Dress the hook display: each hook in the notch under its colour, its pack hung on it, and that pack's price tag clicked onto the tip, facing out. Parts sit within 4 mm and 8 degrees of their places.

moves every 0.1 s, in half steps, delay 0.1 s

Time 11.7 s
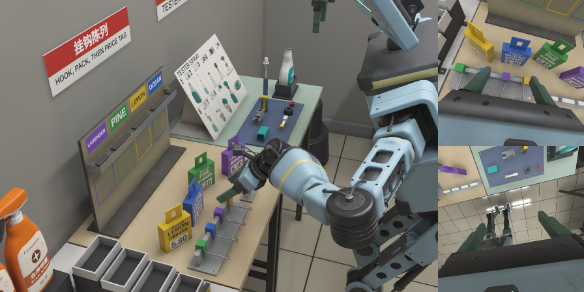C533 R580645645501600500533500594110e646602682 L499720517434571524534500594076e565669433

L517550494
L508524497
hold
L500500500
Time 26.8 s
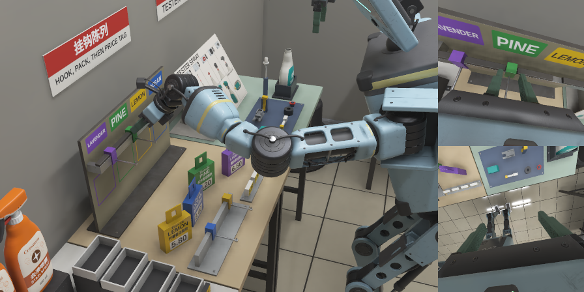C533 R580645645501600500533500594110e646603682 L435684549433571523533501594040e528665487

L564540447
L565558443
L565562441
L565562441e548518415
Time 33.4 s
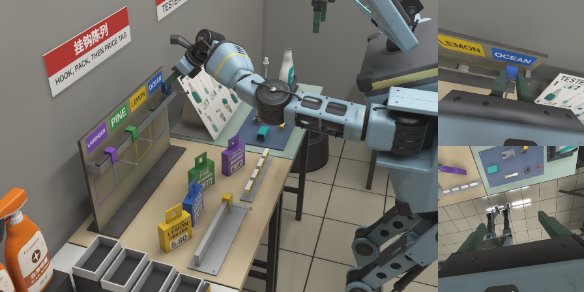C533 R580645645501600500533500594110e646603682 L452677608433571523534501594023e533657535

L498504502500500498500
L496508502
L496516502
L498528500
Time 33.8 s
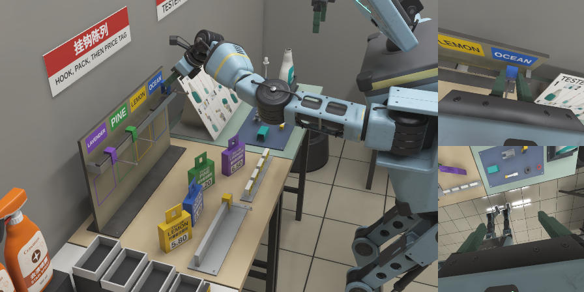C533 R580645645501600500533500594110e646603682 L451677608434571523534501594023e533657536

L500534500
L500536500
L500532500
L500524500
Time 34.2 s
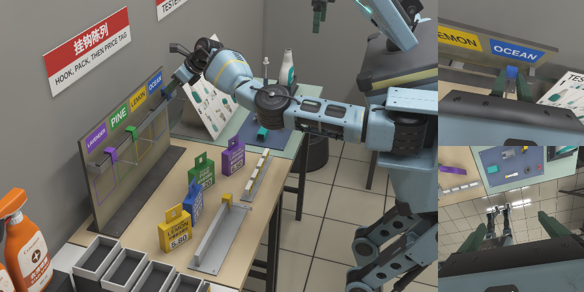C533 R580645645501600500533500594110e646603682 L451685608434571523534501594023e533662535

L500514498
hold
L500500500
hold
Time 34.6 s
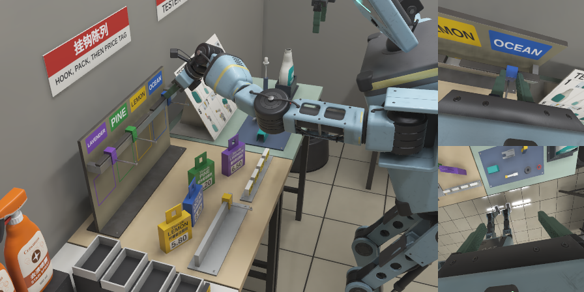C533 R580645645501600500533500594110e646603682 L451688608433571523534501594023e533663534

L500500502500500498510
hold
hold
hold
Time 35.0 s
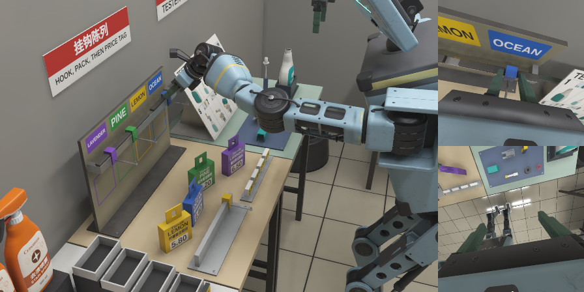C533 R580645645501600500533500594110e646603682 L451688608434572523534501594033e533663535

L502498498
L513486493e492494481
L526476487500500500507e488494466
L539478472e482504444
L549496455500500500500
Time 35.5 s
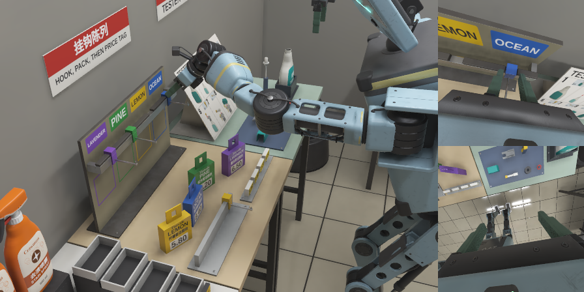C533 R580644645501600500533500594110e646602682 L455684606434571523534501594040e530662527

L551522437
L551542427
L549554423
L549554423e501540403
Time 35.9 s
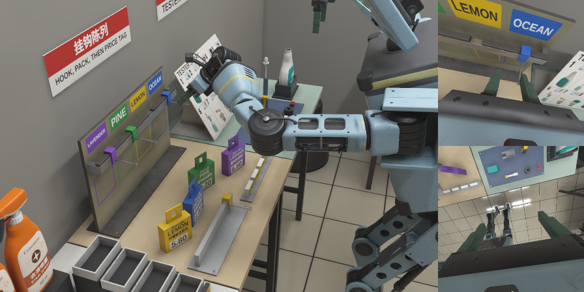C533 R580645645501600500533500594110e646603682 L465688594434571523534501594040e528669512

L549554423e507534404
L549556421
L549554423500500500500
L549556423
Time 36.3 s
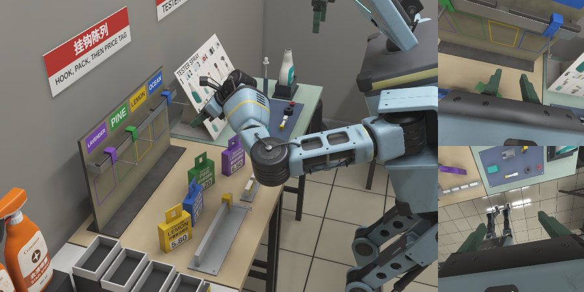C533 R580645645501600500533500594110e646603682 L476700578434571523534501594040e529677492

L549556423
L547554425
L549552425e538508416
L549552425
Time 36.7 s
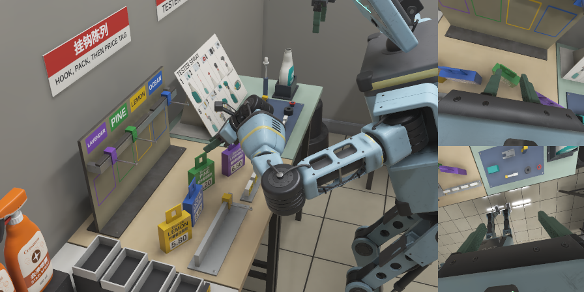C533 R580645645501600500533500594110e646603682 L489713559433571524534501594040e538684468

L549554425
L549556425
L549552425500502500500
L546550429
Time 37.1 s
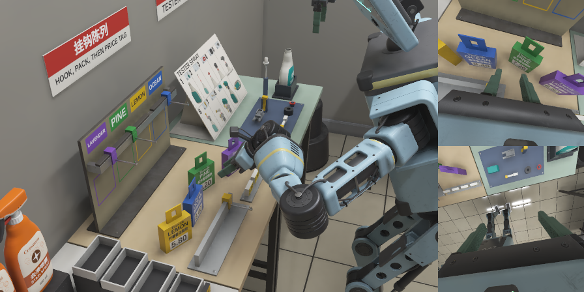C533 R580645645501600500533500594110e646603682 L498723544434571524534501594040e546685455

L537540444
L522526462
L510514483
L502504496
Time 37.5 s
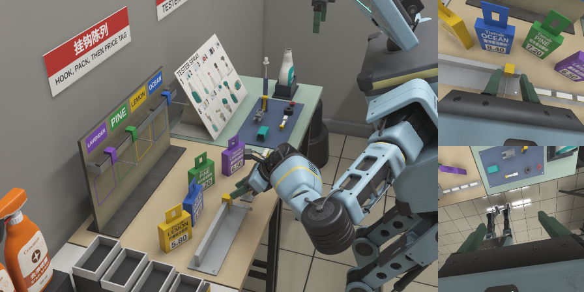C533 R581645645501600500533500594110e646603682 L506732532434571524535501594040e556683443

L500500500
hold
L498502500
L490510503
L481520508500498500500
